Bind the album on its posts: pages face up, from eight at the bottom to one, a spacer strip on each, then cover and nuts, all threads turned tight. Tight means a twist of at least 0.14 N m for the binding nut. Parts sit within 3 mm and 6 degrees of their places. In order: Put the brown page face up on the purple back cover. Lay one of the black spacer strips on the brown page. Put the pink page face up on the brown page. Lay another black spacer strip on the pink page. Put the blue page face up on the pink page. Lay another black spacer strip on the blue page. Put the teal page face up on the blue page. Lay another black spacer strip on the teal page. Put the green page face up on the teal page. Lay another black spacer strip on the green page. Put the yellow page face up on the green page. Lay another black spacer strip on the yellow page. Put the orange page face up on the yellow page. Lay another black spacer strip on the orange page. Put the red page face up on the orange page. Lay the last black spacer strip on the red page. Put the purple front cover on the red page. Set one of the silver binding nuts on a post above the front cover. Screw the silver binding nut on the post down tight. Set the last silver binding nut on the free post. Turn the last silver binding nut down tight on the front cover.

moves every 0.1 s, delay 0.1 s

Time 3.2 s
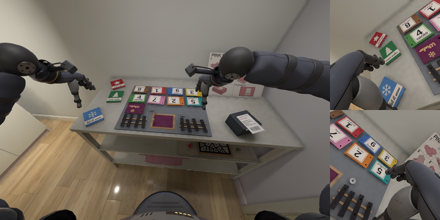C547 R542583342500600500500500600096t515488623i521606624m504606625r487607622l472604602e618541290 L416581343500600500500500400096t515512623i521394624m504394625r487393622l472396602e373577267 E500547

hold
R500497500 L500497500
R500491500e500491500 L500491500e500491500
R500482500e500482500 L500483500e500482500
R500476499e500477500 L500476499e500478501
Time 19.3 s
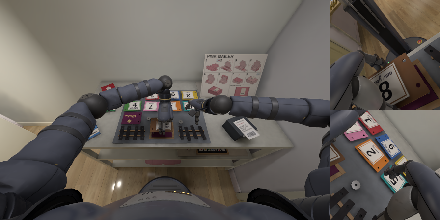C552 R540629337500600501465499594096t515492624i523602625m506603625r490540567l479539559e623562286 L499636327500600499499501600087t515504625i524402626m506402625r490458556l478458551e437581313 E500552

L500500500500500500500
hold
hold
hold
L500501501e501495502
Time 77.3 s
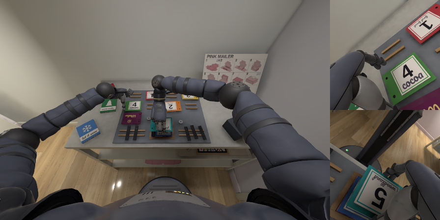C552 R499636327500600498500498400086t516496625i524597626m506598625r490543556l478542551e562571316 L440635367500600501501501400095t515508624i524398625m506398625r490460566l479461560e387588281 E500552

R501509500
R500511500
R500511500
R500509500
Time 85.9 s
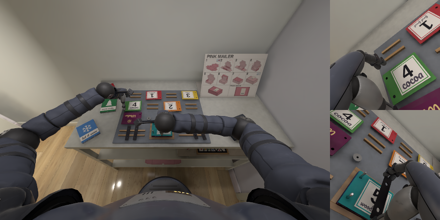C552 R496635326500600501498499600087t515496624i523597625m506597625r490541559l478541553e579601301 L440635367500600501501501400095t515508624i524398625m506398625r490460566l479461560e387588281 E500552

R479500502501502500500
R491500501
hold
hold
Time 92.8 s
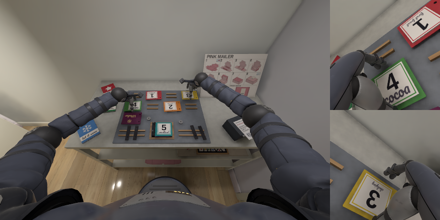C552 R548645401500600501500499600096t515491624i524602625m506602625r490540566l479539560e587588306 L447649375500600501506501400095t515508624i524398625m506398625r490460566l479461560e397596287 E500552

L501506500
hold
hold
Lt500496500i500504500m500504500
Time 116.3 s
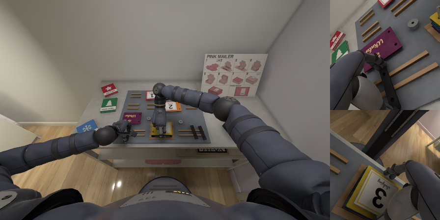C552 R500647328500600499500499400095t515492624i524602625m506602625r490540564l478540558e560585312 L448651321500600501504501400089t515506624i524401626m506403625r490460566l479461560e376590261 E500552

Lt500491501i500503500l500500497
Rl501500501 Lt500494501i500504501m500503500r500500497
Lm500504500r500500497l501500497
Lr500500497
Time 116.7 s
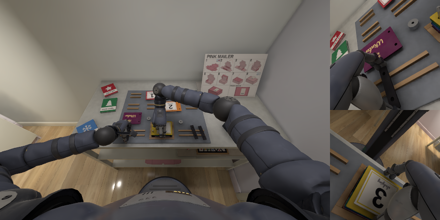C552 R500647328500600499500499400095t515492624i524602625m506602625r490540566l479540559e560585312 L448651321500600501504501400087t515503624i524402625m506402625r490460563l479461557e376590261 E500552

Ll500499498
R501499500
R501495500 Li500503500r499499499l500499499
R501489501500502500500 L501499500
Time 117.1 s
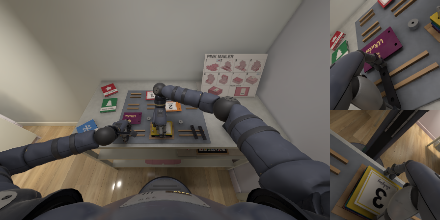C552 R500647328500600499500499400095t515492624i524602625m506602625r490540566l479540559e560585312 L448651321500600501504501400087t515504624i524403626m506402625r490460560l479460554e376590261 E500552

R505480504500510500500 L501495500
R510473509500520500500e527488502 L503489500
R516478515500532500500e538490499 L512479502
R521487519500541500500 L524470504
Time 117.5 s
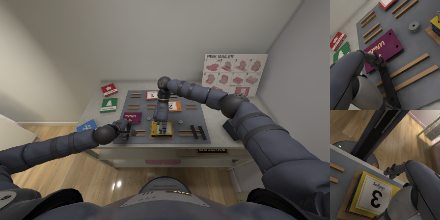C552 R503638330500600499479499402095t515492624i524602625m506602625r490540566l479540559e566582313 L449648321500600501504501400087t515504624i524403625m506402625r490459560l479460554e376589262 E500552

R523495520500544500500 L537469507500501501500e523512534
R523498520500544501500 L546473509500502501500e534517542
R522500520500545501500 L551483510500502500500e542520543
R523500520500546500500 L551493509
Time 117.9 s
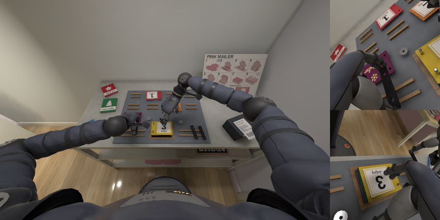C552 R512636339499600499424499435095t515492624i524602625m506602625r490540566l479540559e585581309 L465636324500600501502501400087t515504624i524403625m506402625r490459560l479460554e385594275 E500552

R523499521500547500500 L544498508500501500500
R523500520500547500500e537495479 L534500506
R522500520500547500500e532492481 L520500503500501500500
R522500520500546500500e527491483 L508500501
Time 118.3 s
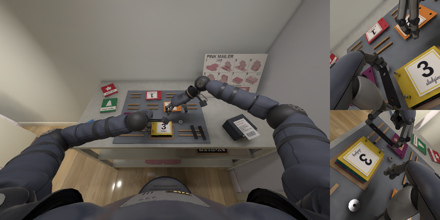C552 R522636348499600500400499499095t515492624i524602625m506602625r490540566l479540559e603581300 L482635327500600501501501400087t515504624i524403625m506402625r490459560l479460554e402602288 E500552

R521500520500545500500
R519499519500543501500
R515499514500533501500
R510500509500522500500
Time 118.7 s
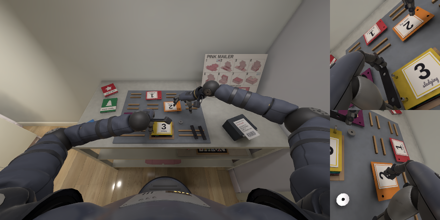C552 R531636356499600501420499559095t515492624i524602625m506602625r490540566l479540559e613578294 L484635328500600501500501400087t515504624i524403625m506402625r490459560l479460554e405602289 E500552

R505500505500511500500
R501500501500504500500
R500500500
hold
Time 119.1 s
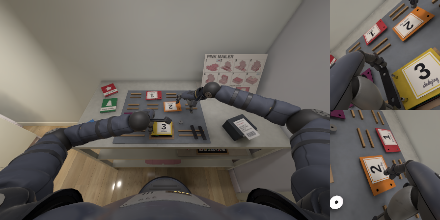C552 R533636358499600501429499571095t515492624i524602625m506602625r490540566l479540559e614578293 L483635327500600501500501400087t515504624i524403625m506402625r490459560l479460554e405602289 E500552

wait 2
L502501500
L505502500500499500500
L505506500
L504509500
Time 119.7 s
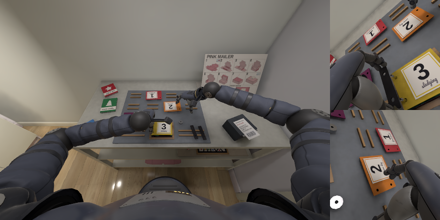C552 R533636358499600501429499570095t515492624i524602625m506602625r490540566l479540559e614578293 L484636328500600501501501400087t515504624i524403625m506402625r490459560l479460554e406603289 E500552

L502511500
L500512500
L500510500
L500507500
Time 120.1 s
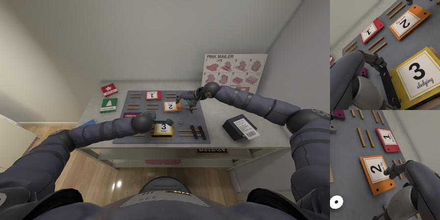C552 R533636358499600501429499570095t515492624i524602625m506602625r490540566l479540559e614578293 L485640328500600501501501400087t515504624i524403625m506402625r490459560l479460554e407604288 E500552

hold
hold
L500500500
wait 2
L500503500
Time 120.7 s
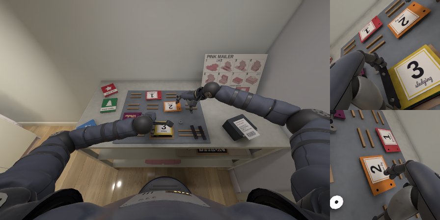C552 R533636358499600501429499570095t515492624i524602625m506602625r490540566l479540559e614578293 L485642328500600501501501400087t515504624i524403625m506402625r490459560l479460554e407605287 E500552

L500507500
L500509500
L500510499
hold
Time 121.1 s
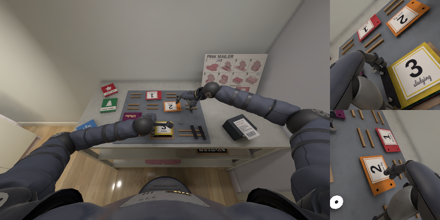C552 R533636358499600501429499570095t515492624i524602625m506602625r490540566l479540559e614578293 L486645328500600501501501400087t515504624i524403625m506402625r490459560l479460554e407606287 E500552

L499502500t501495501i499502501m500502501
Lt500498500i500501500m500501500
L500500500t500501500i500499500m500499500
Lt500502500i500498500m500498500
